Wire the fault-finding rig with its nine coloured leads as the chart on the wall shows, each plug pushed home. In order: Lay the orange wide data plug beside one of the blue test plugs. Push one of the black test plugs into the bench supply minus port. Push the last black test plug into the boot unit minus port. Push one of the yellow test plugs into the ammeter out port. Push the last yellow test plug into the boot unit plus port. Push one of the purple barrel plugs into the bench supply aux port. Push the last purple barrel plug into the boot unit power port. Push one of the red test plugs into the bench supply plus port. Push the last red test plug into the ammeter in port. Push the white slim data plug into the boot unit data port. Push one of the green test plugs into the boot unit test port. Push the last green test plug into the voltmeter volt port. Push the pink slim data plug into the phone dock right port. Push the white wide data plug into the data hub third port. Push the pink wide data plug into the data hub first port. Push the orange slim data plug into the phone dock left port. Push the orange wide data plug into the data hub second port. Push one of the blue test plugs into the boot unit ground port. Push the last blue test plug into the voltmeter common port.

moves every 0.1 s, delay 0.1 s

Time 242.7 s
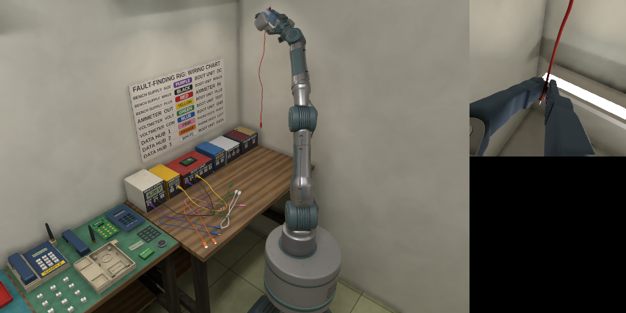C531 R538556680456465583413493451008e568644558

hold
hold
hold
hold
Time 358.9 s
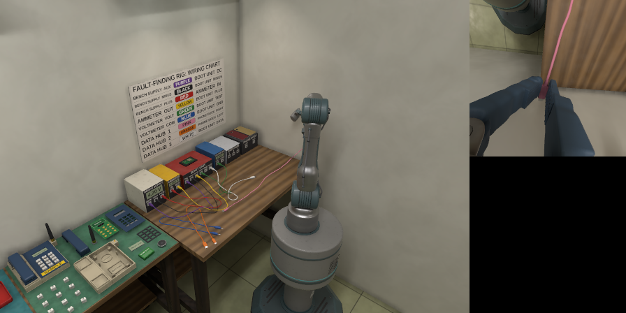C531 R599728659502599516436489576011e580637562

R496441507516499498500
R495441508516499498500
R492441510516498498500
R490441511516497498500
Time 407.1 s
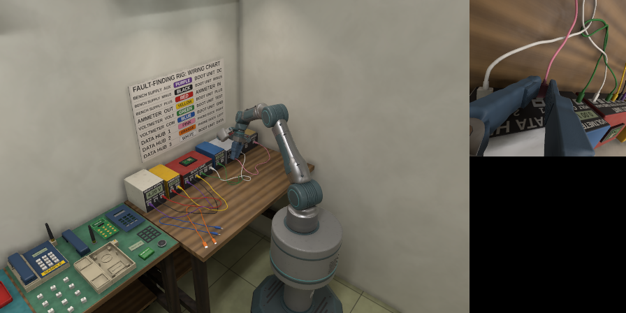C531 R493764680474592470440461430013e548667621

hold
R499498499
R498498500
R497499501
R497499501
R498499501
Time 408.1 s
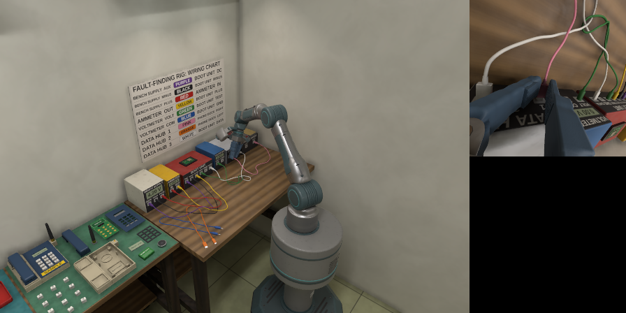C531 R492764682475592470440461430013e547669623

hold
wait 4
R500499498500500500495
hold
hold
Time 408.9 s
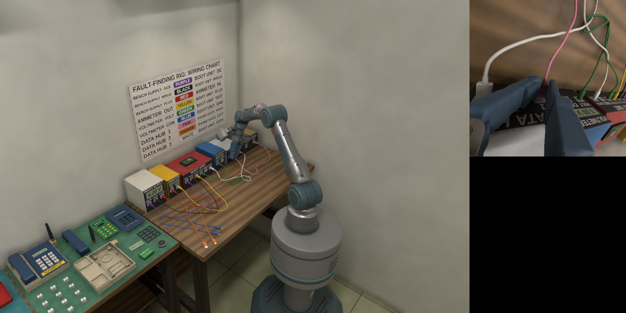C531 R492764682474592470440461430013e547669622

hold
hold
hold
R500499499
R499499500
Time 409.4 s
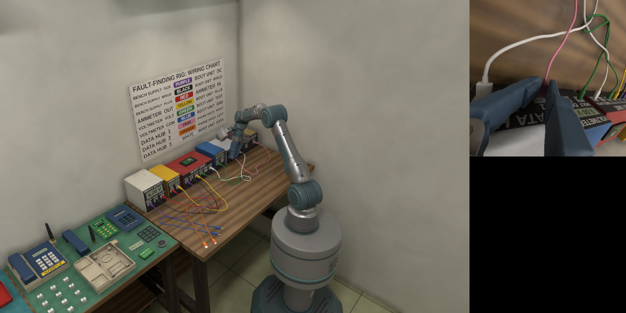C531 R492764682474592470440461430013e547669622

R498499501501501500500
R497499502
R496499502501500500500
R495499503
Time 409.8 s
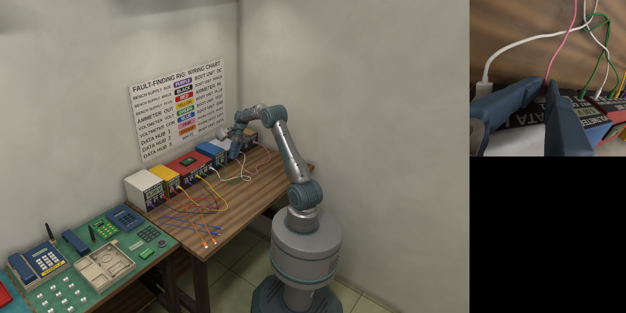C531 R491764682475592470440461430013e547669622

R494499504
R494499504
hold
R496499502
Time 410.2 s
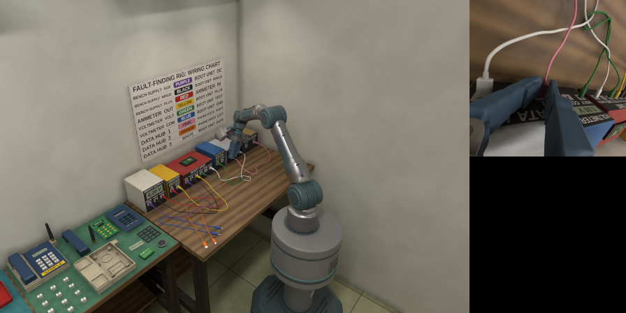C531 R491764683475592470440461430013e546670623

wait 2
R499499499
R503499496501500500500
hold
R503499496
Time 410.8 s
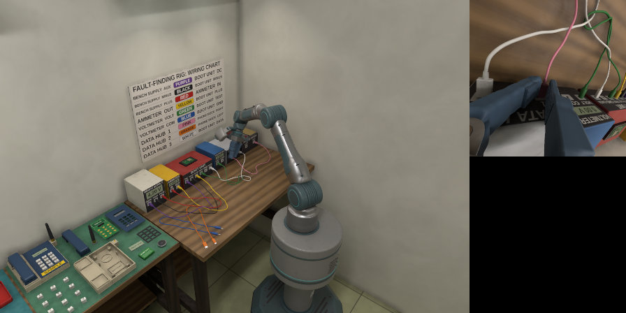C531 R491764683475592471440462430013e546669623

hold
hold
R501499497
R499499499
hold
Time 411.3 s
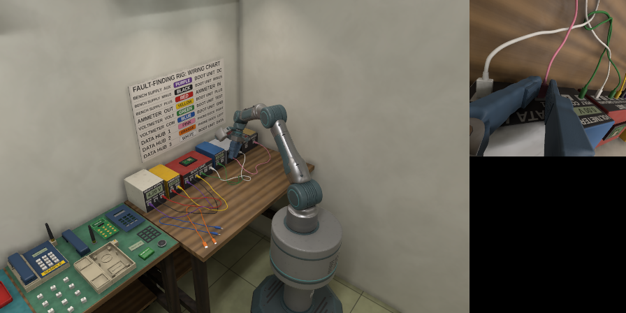C531 R491764682475592471440462430013e546669622

hold
R501499498
hold
R502499497
hold
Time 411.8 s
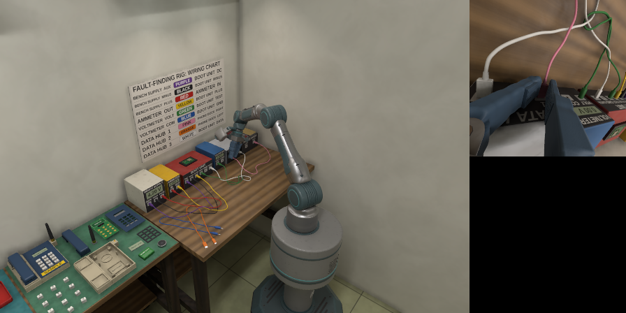C531 R491764682475592471440462430013e546669622

hold
R500498498500500500500
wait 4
R500499499
hold
hold
R500499498500500500514
R501499498500500500510
R500499497
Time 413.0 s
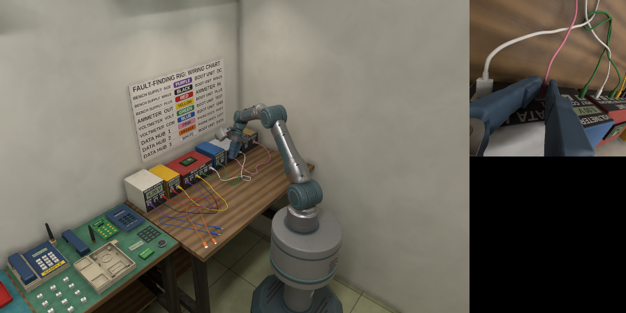C531 R491764682475592471440462430013e546669622

R499498497
hold
hold
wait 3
R501500498504500497500
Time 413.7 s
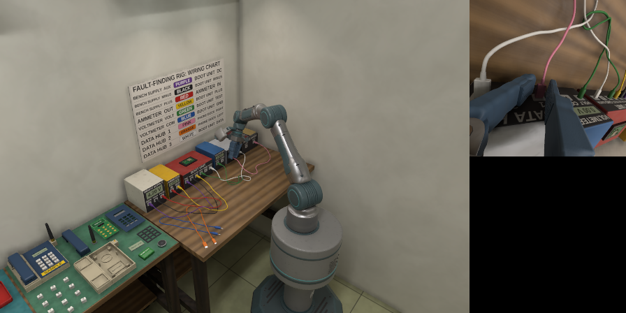C531 R490764682475592471440462430023e546669622

R501502497507500494500
R501502496508500493500
R502503498507500494500
R501501499505500496500
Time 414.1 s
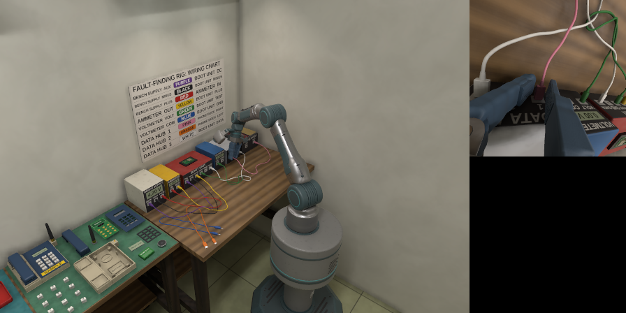C531 R491765681481596478437471428023e545666619

hold
R501499499500500500500
hold
R500498499500500500477
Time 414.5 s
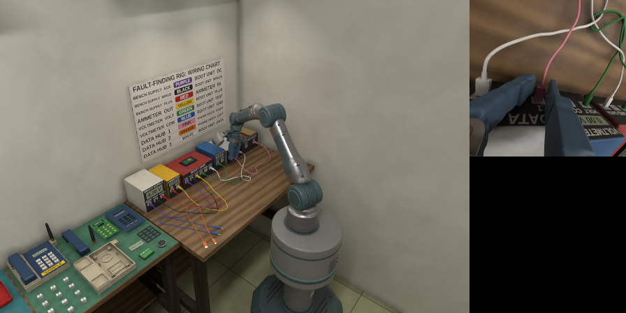C531 R491766681484597482437476426023e544665617

hold
hold
hold
hold
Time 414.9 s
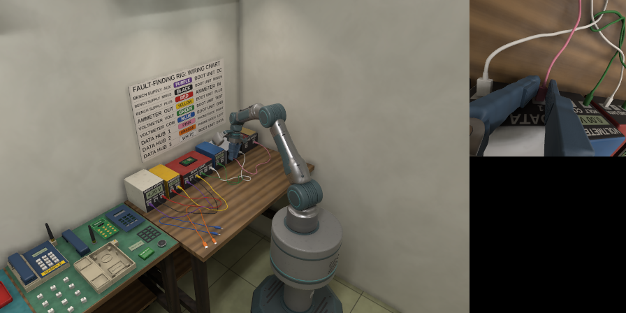C531 R491765682485597482436476427015e544666617

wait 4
R498499499
hold
R497499500
R496499501
R495499501
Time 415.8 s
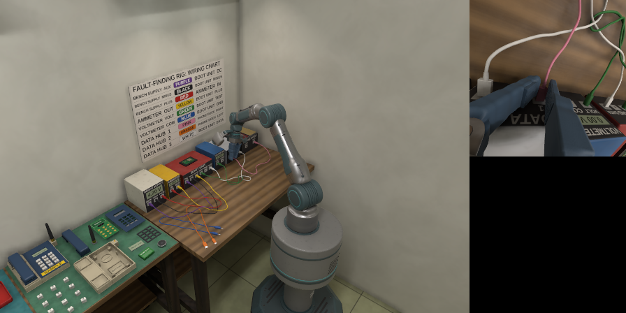C531 R491765682485597482436476427015e544666618

hold
hold
R498499500501500500514
R501499498500500500506
R501499496
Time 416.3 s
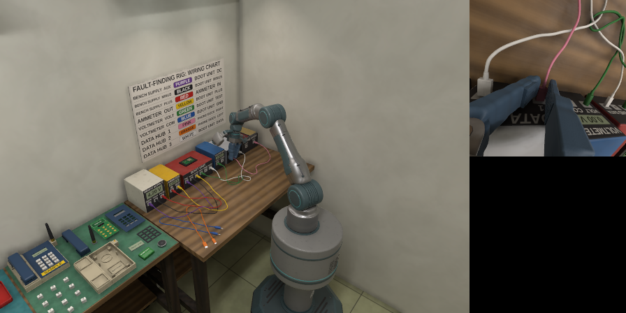C531 R491765682485597482436477427025e544666618

hold
hold
hold
hold
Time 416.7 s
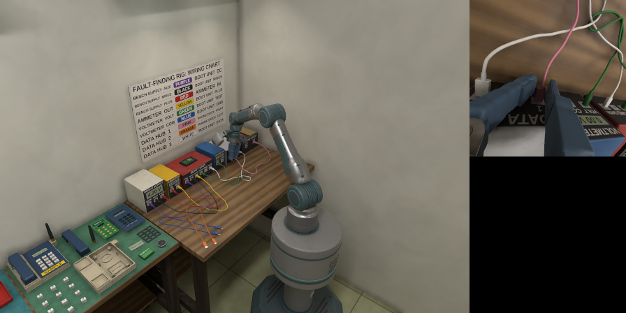C531 R491765681485597482436476427021e544666618

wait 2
R501484497501500500508
R502469495501500500511
R502452490500498500500
R502446481499494499500
